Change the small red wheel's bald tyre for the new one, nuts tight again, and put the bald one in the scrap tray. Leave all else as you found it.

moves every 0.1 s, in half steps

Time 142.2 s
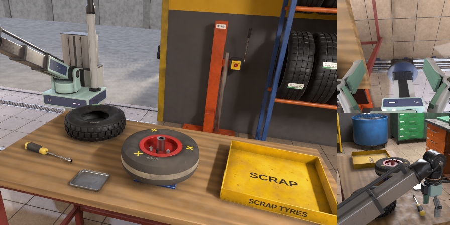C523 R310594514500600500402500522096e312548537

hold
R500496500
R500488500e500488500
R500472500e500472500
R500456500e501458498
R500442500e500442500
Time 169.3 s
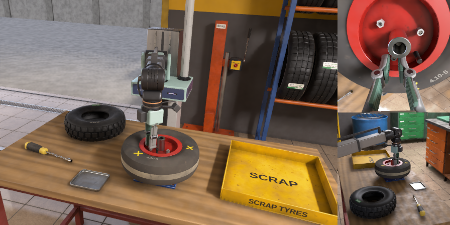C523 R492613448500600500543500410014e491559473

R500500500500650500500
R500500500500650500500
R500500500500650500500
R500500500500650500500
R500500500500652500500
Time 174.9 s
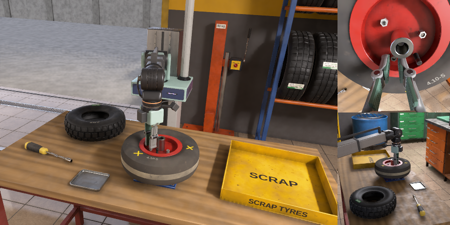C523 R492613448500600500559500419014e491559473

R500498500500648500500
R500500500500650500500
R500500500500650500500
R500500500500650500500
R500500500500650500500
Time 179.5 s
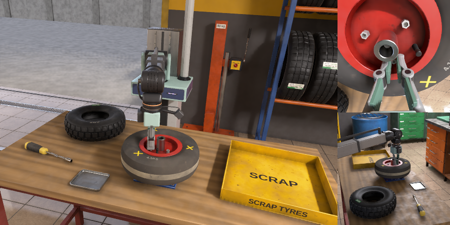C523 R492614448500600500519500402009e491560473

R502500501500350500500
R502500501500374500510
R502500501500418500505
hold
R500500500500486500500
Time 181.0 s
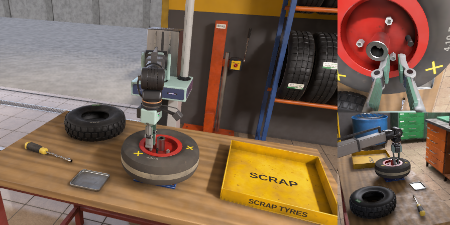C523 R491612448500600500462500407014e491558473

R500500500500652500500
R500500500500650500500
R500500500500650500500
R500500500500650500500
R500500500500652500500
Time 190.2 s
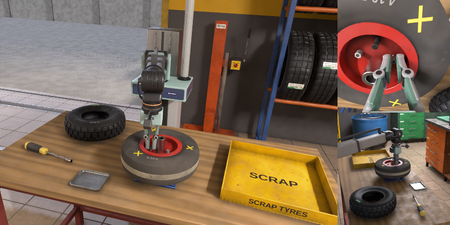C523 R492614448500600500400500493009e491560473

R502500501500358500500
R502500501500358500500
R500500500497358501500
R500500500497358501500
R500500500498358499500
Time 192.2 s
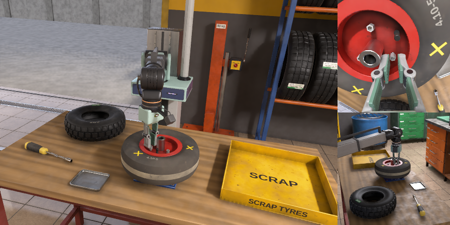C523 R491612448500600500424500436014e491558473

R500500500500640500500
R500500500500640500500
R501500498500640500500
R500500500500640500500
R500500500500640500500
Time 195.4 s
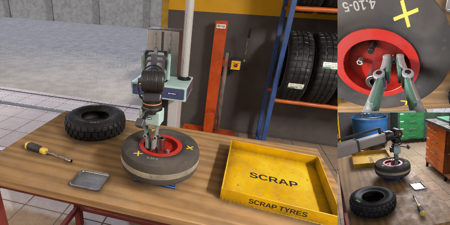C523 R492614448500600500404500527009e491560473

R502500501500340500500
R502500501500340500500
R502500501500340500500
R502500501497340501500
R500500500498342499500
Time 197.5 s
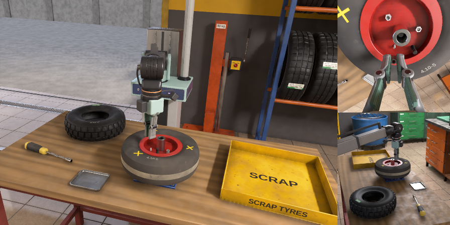C523 R490602448500600500561500421009e490551473

R450464490500536500500
R431480484500538500500
R414492480500538500500
R390498473500538500500
R372500470500538500500
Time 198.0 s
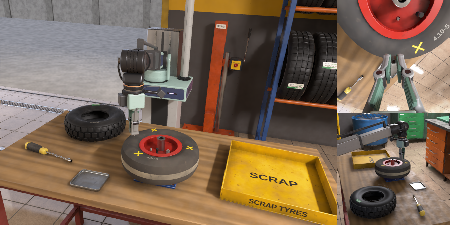C523 R474599444500600500539500408009e478546470

R355504466500538500500
R346510465500538500500
R348528465499538502500
R358548467499538502500
R384576473499538502500
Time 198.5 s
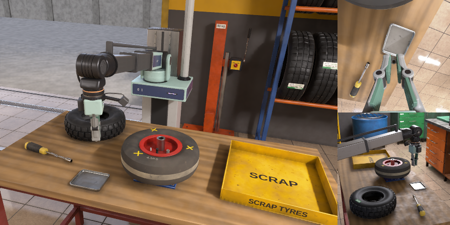C523 R445603437500600500513500401009e452549462

R412596479500538500500
R445606487500538500500
R469604492500538500500
R484594498500538500500
R494582500500536500500
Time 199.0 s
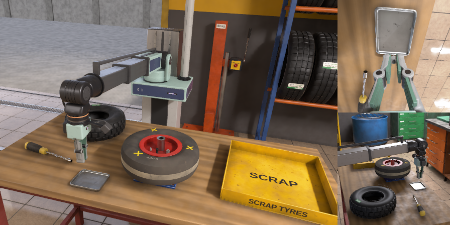C523 R435624435500600500486500401009e441567459

R498566499500528500500
R500552500500518500500
R500534500
hold
hold
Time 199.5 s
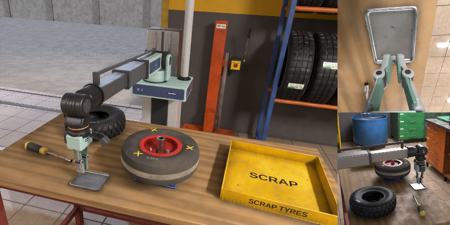C523 R435632435500600500476500403009e440576460

hold
hold
R500520500
R500538500
R500546500
R500540500
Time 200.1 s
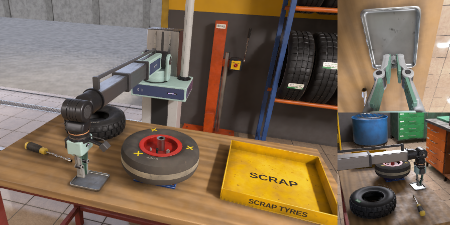C523 R435638435500600500476500403009e440580460

R500524500
hold
hold
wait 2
R500500500500500500510
R502500501500500500507
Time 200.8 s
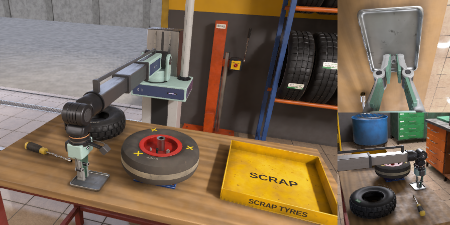C523 R435640435500600500476500403009e440583460

hold
hold
R500500500
hold
R500480500500504500500
R500442500500510500500
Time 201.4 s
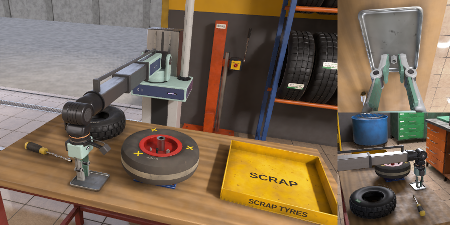C523 R435639435500600500475500403016e440582460

R500398500500524500500
R504362501500540500500
R519344507500552500500
R542342514500560500500
R575360527500564500500
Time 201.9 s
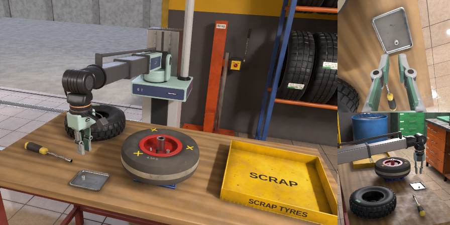C523 R439611436500600500447500415016e443560460

R609390540500564500500
R638428553502564501500
R656462557502564501500
R663484560500564500500
R665496561500566500500
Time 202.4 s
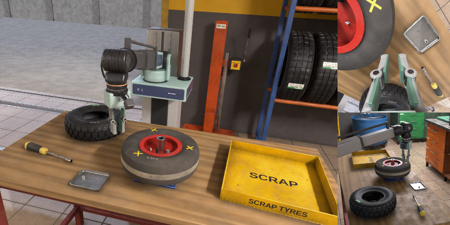C523 R464599445499600500418499443016e466547470

R659500559501566498500
R650500555501566498500
R630500547501564498500
R608502541500564500500
R586512533500564500500
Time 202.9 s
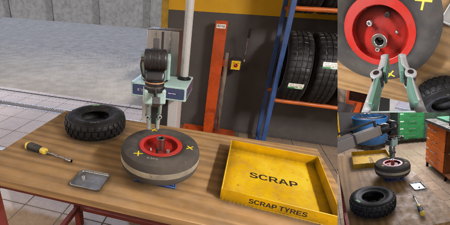C523 R495599457499600500401499489016e492547481

R567528526500564500500
R549542517501558498500
R528552511501544498500
R513556505501528498500
R506556502
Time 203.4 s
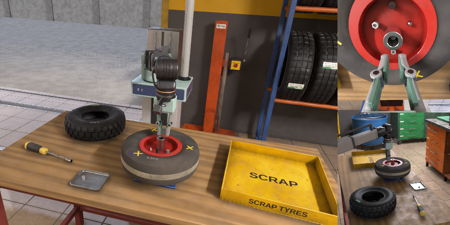C523 R502608460500600500402500521016e500554484

R502552501
R500548500
R500536500
hold
hold
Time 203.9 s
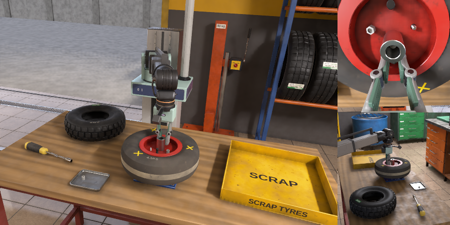C523 R503615460500600500403500523016e500561484

hold
hold
R500500500500500500484
hold
hold
hold
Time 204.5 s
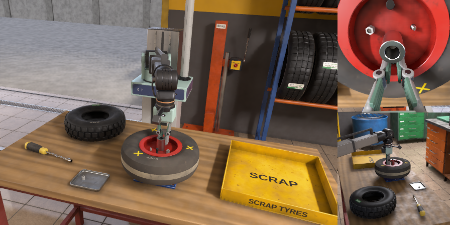C523 R503616460500600500403500523009e500562484

R500500500500492500500
R500500500500456500500
R500500500500414500500
R500500500500382500500
R500500500500366500500
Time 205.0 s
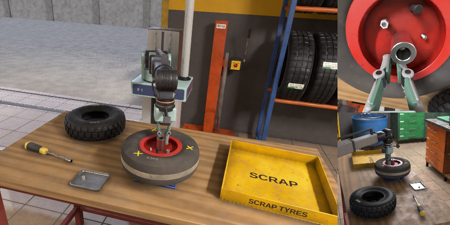C523 R502616460500600500403500478009e500562484

R500500500500362500500
R500500500500360500500
R502500501500358500500
R502500501500358500500
R503500499502358501500
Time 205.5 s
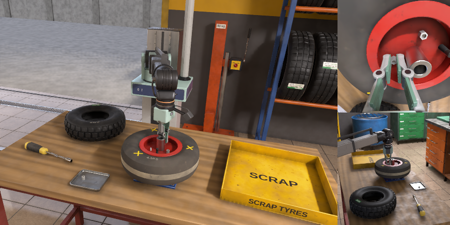C523 R502616460500600499463499407009e500562485

R502500501500358500500
R503500499501356503500
R503500499500354506500
R504500500502356505500
R504500501502364501500
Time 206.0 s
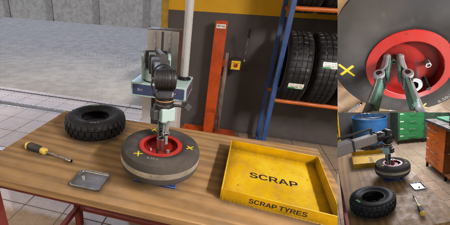C523 R502615460501600498547498412009e500562485

R504500501503396503500
hold
hold
hold
hold
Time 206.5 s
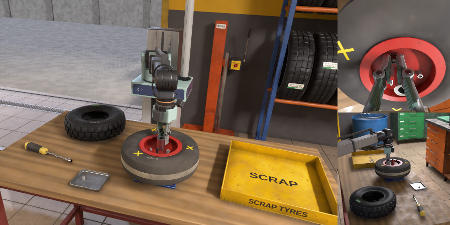C523 R502615459500600499581500442009e500562485

hold
R503500503503500499510
R503500503503500499505
hold
R502500501500502500500
R500494500500516500500
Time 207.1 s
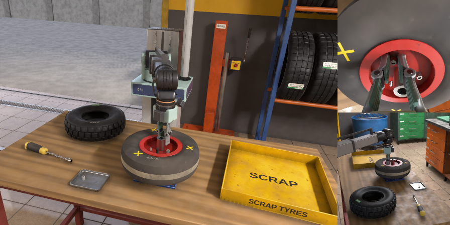C523 R503615460500600500581500442014e500562485

R500484500500542500500
R499480502500574500500
R499486502500604500500
R501494503500624500500
R501498503500634500500
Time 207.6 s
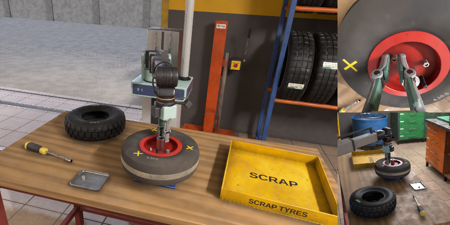C523 R503613460500600500543500410014e500559485

R501500503500638500500
R500500500500640500500
R500500500500640500500
R500500500500640500500
R498500499500640500500
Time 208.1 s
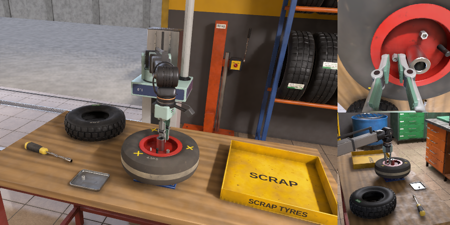C523 R503613460500600500450500413014e501559485

R500500500500640500500
R500500500500640500500
R500500500500640500500
R500500500500640500500
R499500497500640500500
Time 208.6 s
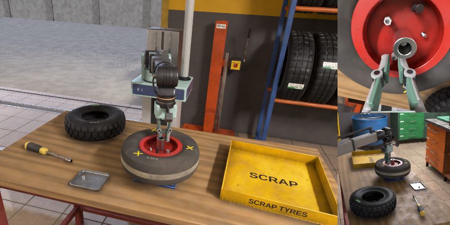C523 R503613460500600500400500492014e501559485

R499504497500628500500
R499512497500606500500
R499516497500574500500
hold
hold
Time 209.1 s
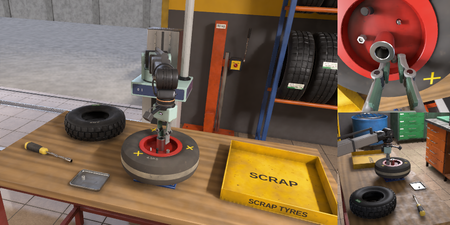C523 R503615460500600500418500557014e500561485

hold
hold
hold
R500500500500500500486
hold
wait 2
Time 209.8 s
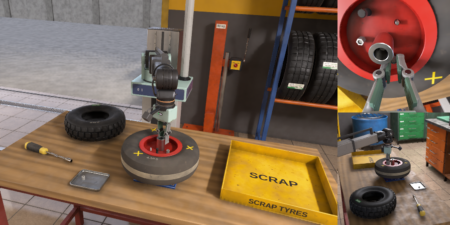C523 R503615460500600500419500559010e500561485

hold
hold
R500500500500476500500
R500500500500436500500
R500500500500396500500
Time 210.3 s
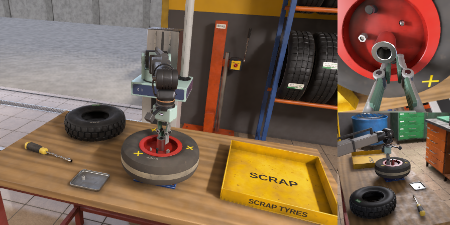C523 R503615460500600500410500543009e500561485

R500500500500372500500
R500500500500362500500
R500500500500360500500
R500500500500358500500
R500500500500358500500
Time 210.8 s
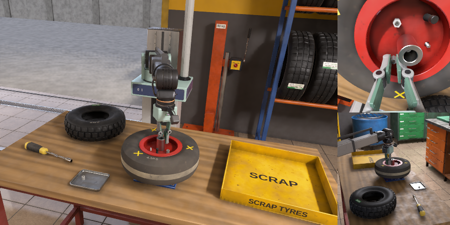C523 R502615460500600500413500451009e500561485

R500500500500358500500
R500500500500358500500
R500500500502358501500
R500500500502358501500
R500500500502358501500
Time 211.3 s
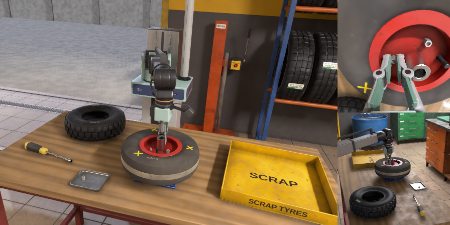C523 R502615460502600499490500400009e499561485

R503500499500356504500
R503500499500354506500
R504500501501358503500
R504500501501378503510
R504500501504420501505
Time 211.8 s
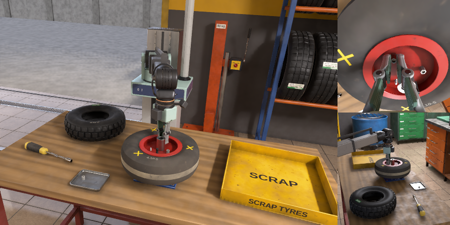C523 R502615459500600499575499433009e500561485

hold
hold
R500496500500512500500
R499488502500540500500
R499484502500576500500
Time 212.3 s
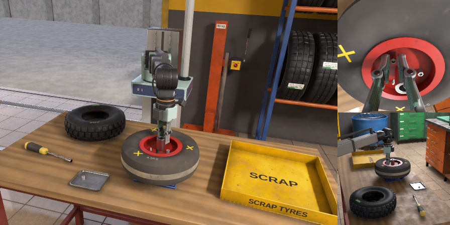C523 R503614460500600500577500436014e500560485

R501488503500612500500
R501494503500638500500
R501498503500650500500
R499498502500656500500
R500500500500658500500
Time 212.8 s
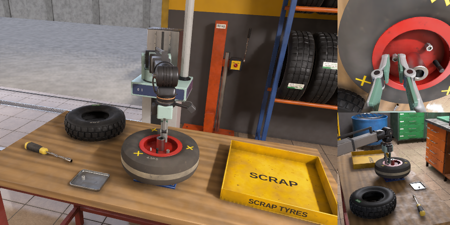C523 R503613460500600500487500401014e500559485

R500500500500658500500
R500500500500658500500
R500500500500658500500
R500500500500658500500
R500500500500658500500
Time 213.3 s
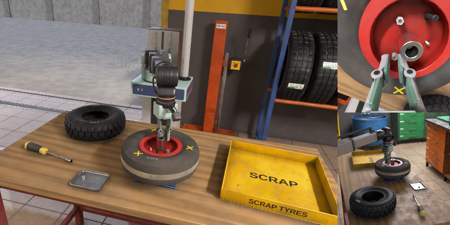C523 R503613460500600500406500466014e501559485

R500500500500658500500
R500500500500658500500
R500500500501658498500
R500500500501658498500
R500500500500658500500
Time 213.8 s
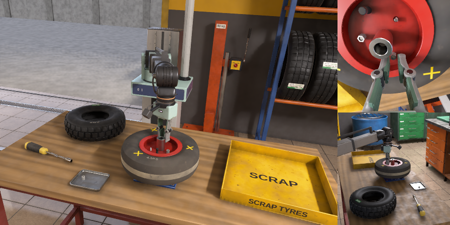C523 R503613460500600500420500560014e500559485

R500500500500658500500
R500500500500658500500
R500500500500658500500
R500500500500658500500
R501500498500658500500
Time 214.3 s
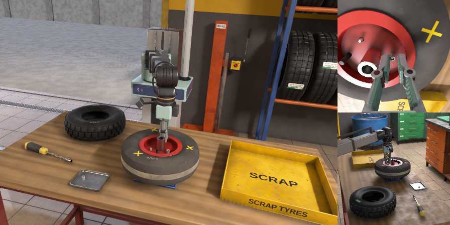C523 R503613460500600500527500596014e500559485

R499500497500658500500
R500504496500642500500
R499512497500614500500
R497516497500576500500
R498514499500542500500
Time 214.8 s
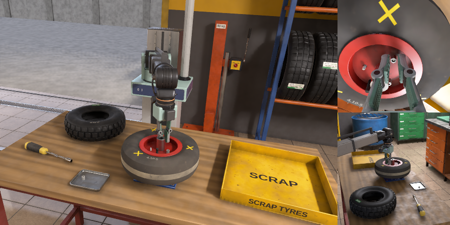C523 R503614460500600500589500545014e500560485

R500506500
hold
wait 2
R500500500500500500486
hold
hold
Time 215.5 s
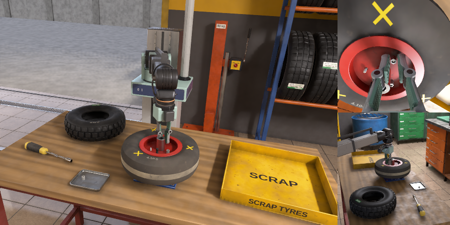C523 R502615460500600500591500541010e500561485

hold
R500500500500492500500
R500500500500452500500
R500500500500404500500
R500500500500368500500
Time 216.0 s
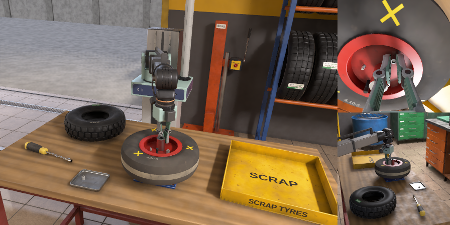C523 R502615460500600500581500559009e500561485

R500500500500350500500
R500500500501344503500
R502500501502342501500
R502500501502342501500
R503500499500338504500
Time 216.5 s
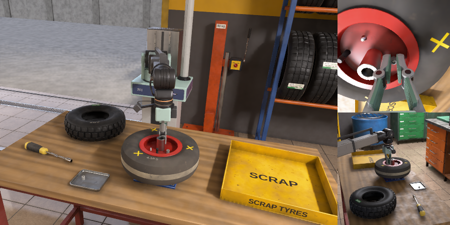C523 R502615460502600499490501600009e499561485

R504500500500340504500
R504500501502340501500
R504500501503338503500
R503500503502342501500
R503500503502342501500
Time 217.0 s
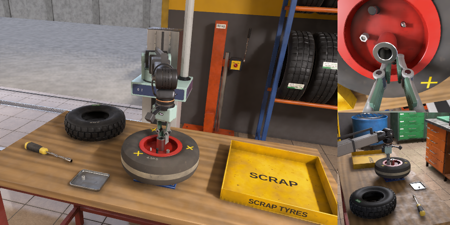C523 R502615459500600499411500546009e500561485

R503500503502342501500
R501500503502342501500
R500500504500342500500
R500500504500342500500
R499500504500342500500
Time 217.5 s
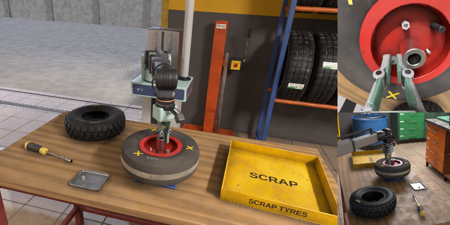C523 R503615460500600499418500443009e500561485

R500500500503340503500
R502500501503342503500
R502500501499342502500
R503500499500340504500
R504500500500338506500
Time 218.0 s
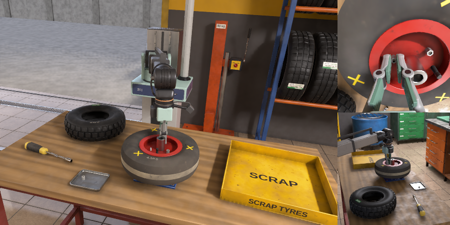C523 R502615460501600499512498401009e500561485

R504500501504350501510
R504500501504386501505
hold
hold
R498500499500492500500
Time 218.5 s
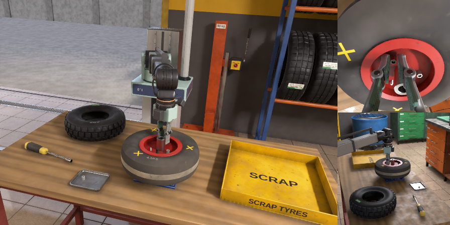C523 R503615460500600500580500440014e500561485

R500500500
R500498500500504500500
R500492500500526500500
R501486503500556500500
R501486503500596500500
